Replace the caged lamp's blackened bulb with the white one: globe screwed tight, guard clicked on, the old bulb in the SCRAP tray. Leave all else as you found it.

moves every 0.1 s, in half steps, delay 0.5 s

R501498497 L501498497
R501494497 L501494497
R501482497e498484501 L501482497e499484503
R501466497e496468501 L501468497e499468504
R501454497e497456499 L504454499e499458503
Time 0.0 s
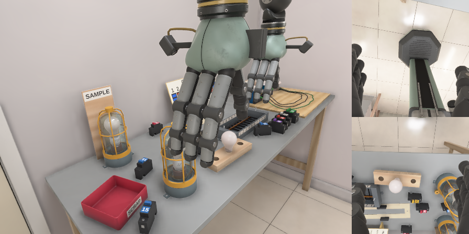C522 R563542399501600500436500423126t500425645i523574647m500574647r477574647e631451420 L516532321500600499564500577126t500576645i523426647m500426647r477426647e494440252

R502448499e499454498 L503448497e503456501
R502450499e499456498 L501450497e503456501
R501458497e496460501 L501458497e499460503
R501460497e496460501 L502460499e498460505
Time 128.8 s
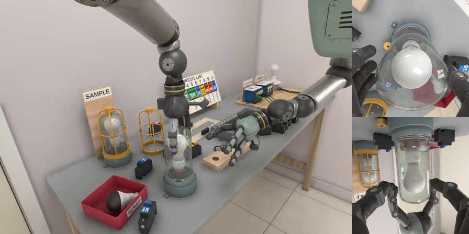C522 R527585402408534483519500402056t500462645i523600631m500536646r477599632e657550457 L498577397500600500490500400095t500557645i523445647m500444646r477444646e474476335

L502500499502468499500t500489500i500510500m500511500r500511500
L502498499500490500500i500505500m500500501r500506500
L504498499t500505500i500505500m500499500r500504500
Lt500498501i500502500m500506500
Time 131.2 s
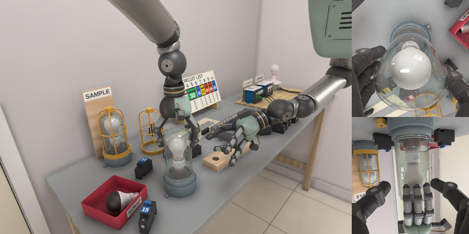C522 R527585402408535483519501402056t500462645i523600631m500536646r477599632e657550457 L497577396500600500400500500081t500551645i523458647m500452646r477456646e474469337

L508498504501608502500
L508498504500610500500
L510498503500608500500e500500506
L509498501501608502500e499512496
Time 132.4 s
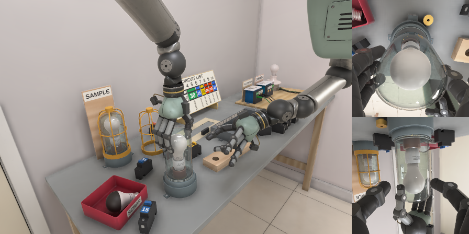C522 R527585402408535483519500402056t500462645i523600631m500536646r477599632e657550457 L497577397499600500578500562081t500550645i523458647m500451646r477456647e474465340

L504498499500464500500t500503500i500498500m500497500r500497500
L504498499500426500500t500506500i500491500m500494500r500491500
L503498497500402500500i500487499m500493500r500491500
L501498497500392500500t500503500i500490499m500496500e499516490
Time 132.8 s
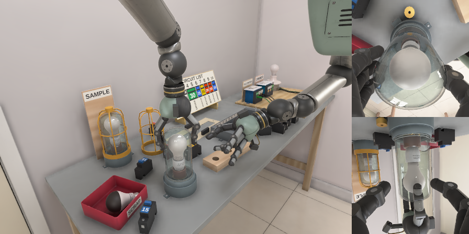C522 R527585402408534483519500402056t500462645i523600631m500536646r477599632e657549457 L497578397500600500600500498085t500552645i523455647m500449646r477454647e474463341

Re496496501 L502498499502390499500i500496500m500499500
L503498501502390499500i500501500m500502500
L503500501500390500500i500501500
L502502499500392500500i500501500
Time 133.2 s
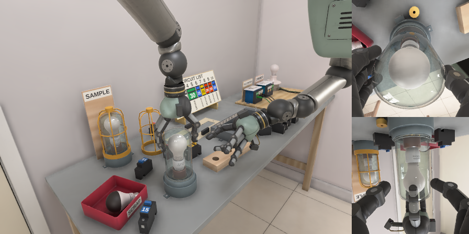C522 R527585402408534483519500402056t500462645i523600631m500536646r477599632e657550457 L498577397500600500595500532093t500555645i523450647m500445647r477449647e474464340

L500498500501392502500e499512496
L502498499500390500500
L504498501500390500500
L504498499500390500500e499508498
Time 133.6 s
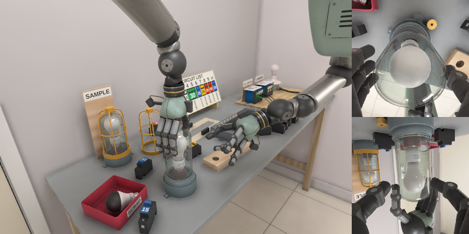C522 R527585402408534483519501402056t500462645i523600631m500536646r477599632e656549457 L498577397500600500540500592096t500557645i523444647m500443647r477444647e474467338

L502498499500392500500
L502498499500392500500
L502498499500392500500
L502498499501390502500
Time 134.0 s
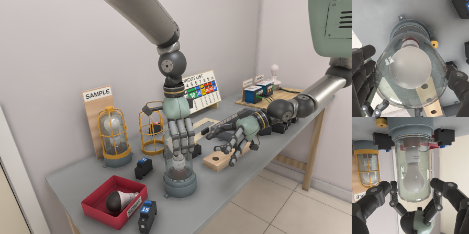C522 R527585402408534483519501402056t500462645i523600631m500536646r477599632e656549457 L497577397500600500460500592095t500557645i523444647m500444647r477444647e474471336

L502498499501390502500e501510496
L504500499500390500500
L503500501502390499500
L502500499502390499500e501508497
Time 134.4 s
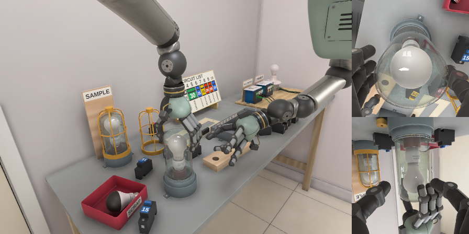C522 R527585402408534483519501402056t500462645i523600631m500536646r477599632e657550457 L498577397500600500405500533095t500557645i523444647m500444647r477444647e474474335

L502496499500390500500e498486507
L504498499500390500500
L503498501500390500500e499502498
L504500499500390500500
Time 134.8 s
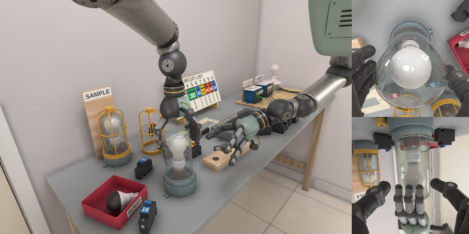C522 R527585402408534483519501402056t500462645i523600631m500536646r477599632e656549457 L498577397500600500412500452095t500557645i523444647m500444647r477444647e474476334

L502498499501392502500e500504500
L502498499501390502500e499492503
L502498499500394500500t500499500i500502500m500502500r500501500e499492503
L502498499502414499500t500495500i500505500m500505500r500504500
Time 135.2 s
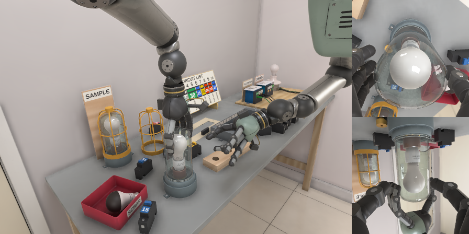C522 R527585402408534483519500402056t500462645i523600631m500536646r477599632e656549457 L498578397500600500476500403095t500557645i523444647m500444647r477444647e474476334

L502498499502440499500t500492500i500508500m500509500r500508500
L502498499500468500500t500489500i500510500m500511500r500510500
Li500505500m500505500r500504500
L504498499500498500500t500505500i500505500m500499500r500504500
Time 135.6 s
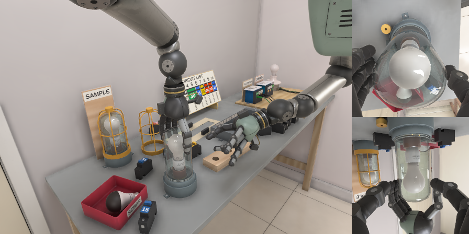C522 R527584402408534483519501402056t500462645i523600631m500536646r477599632e656549457 L497577397500600500555500417095t500557645i523444647m500444647r477444647e474477334

Lt500501500i500502500m500503500r500501500
Lt500492501i500505500m500508501r500505500
Lt500482500i500509500m500512501r500509500
L504498499500514500500t500481499i500511499m500512500r500510499
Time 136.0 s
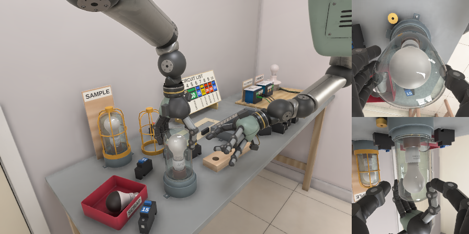C522 R527585402408534483519501402056t500462645i523600631m500536646r477599632e656549457 L497577397500600500582500443083t500551645i523453647m500450646r477453647e474478333

L504498499500538500500t500480498i500513499m500515499r500511499e500490511
L504500499498566501500t500480498i500513499m500516499r500511499
L502498499498592501500
L502498499500604500500r500511499
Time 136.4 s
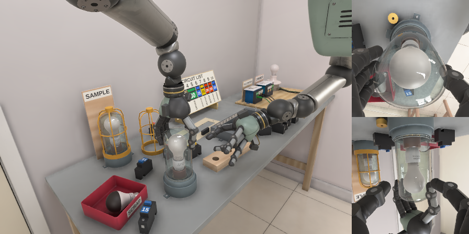C522 R527585402408534483519500402056t500462645i523600631m500536646r477599632e656549457 L497577397500600500583500444083t500551645i523455647m500450647r477455647e474478333

L504498499500608500500e499488504
L504498499500608500500
L504498501498608501500e498482511
Re498502501 L504498501498610501500
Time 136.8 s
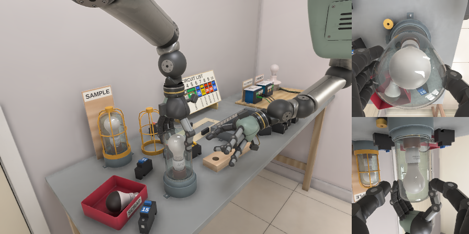C522 R527585402408535483519501402056t500462645i523600631m500536646r477599632e657550457 L497577397500600500557500418081t500549645i523455646m500450646r477456647e474476334

L504498501498610501500
L504498499498612501500
L504498499500608500500
L504498499498608501500
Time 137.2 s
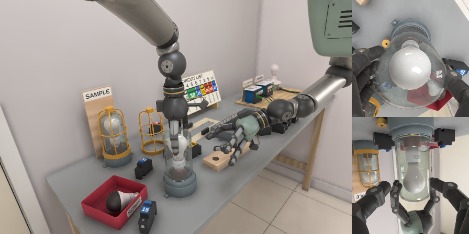C522 R527585402408534483519500402056t500462645i523600631m500536646r477599632e656549457 L497578397500600501479501402081t500550645i523456646m500451646r477456647e474474335

L504498499499610503500e500484517
L504498499499610503500
L504498501501608502500
L504498501500610500500
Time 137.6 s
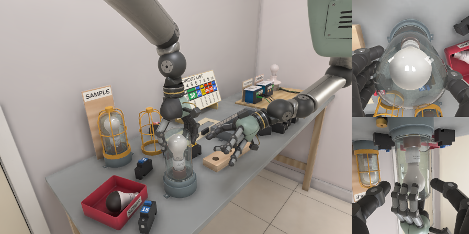C522 R527585402408534483519501402056t500462645i523600631m500536646r477599632e656549457 L497578397500600500414500450081t500550645i523456646m500451646r477457647e474471336

L503498501501610502500e502480516
L503498501501610502500e501490508
L504498501501610502500e501504502
L504496501501608502500
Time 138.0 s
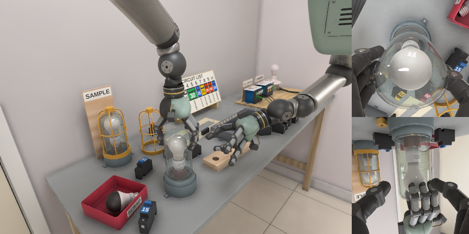C522 R527585402408534483519500402056t500462645i523600631m500536646r477599632e656548457 L497578397500600500404500529081t500551645i523457646m500451646r477457646e474468338

L504498501501610502500
L504498501500610500500e499506498
L504498501500610500500
L504498501500608500500
